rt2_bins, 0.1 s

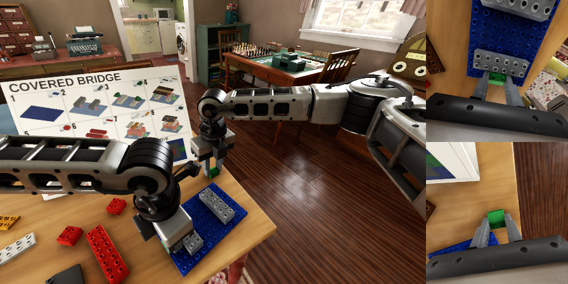R 473 -125 21, 0 1 -100, 27 -96 -1, 30. L 304 13 30, 0 0 -100, -90 -44 0, 30. Base. Camera 123 -24 407, 76 -22 -62, -28 -96 0

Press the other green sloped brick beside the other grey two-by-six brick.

0 128 128 128 128 128 128 254 128 128 126 128 128 128 208 128 128 128
